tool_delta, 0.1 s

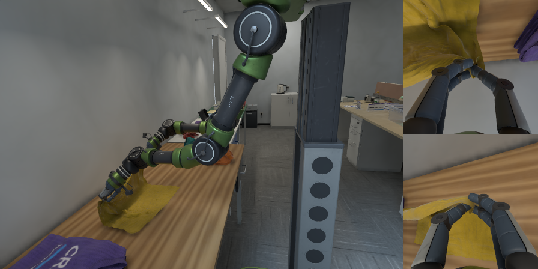R -363 451 1175, -64 76 -1, 25 22 94, 0, tips 0 -4 145, 12 4 147, -12 2 146. L -443 498 859, -59 78 19, -44 -11 -89, 0, tips 0 7 144, 12 -4 147, -12 -5 144. Base. Camera 1411, -2 27 96, 100 6 0

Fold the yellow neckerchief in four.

R478507522500500500500t500523486i500480490m500482490 L513497515t500480489i500518490m500512494 B500500500
